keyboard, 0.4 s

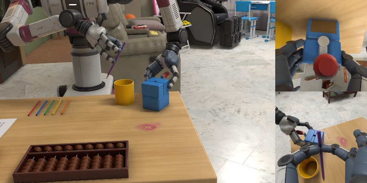R -72 239 1121, 82 52 -24, -27 -1 -96, 0, tips 0 -11 128, 23 78 145, 0 7 131, -23 78 145. L 71 387 1153, -39 70 -60, 84 0 -54, 76, tips 0 49 145, 23 -44 147, 0 -44 147, -23 -45 147. Camera 479, -1 34 94, 100 4 0

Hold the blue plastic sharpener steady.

R> d77 r28 w1 k7 e2 l23 L> x15
